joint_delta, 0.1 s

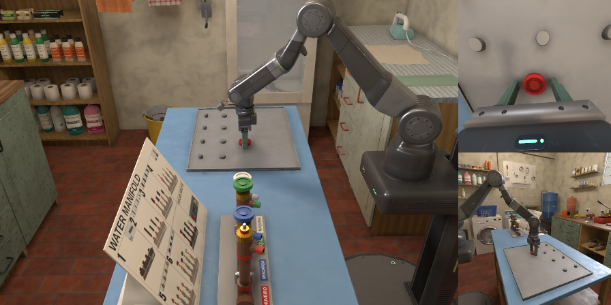R joints 20 56 74 0 50 -20, 578 -257 24, 0 0 -100, 0 -100 0, 66. Torso joints 496. Base. Camera 602 1077 791, 2 -85 -52, -100 -1 -3

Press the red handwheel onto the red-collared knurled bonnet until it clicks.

R500501500500498500500 B500500500
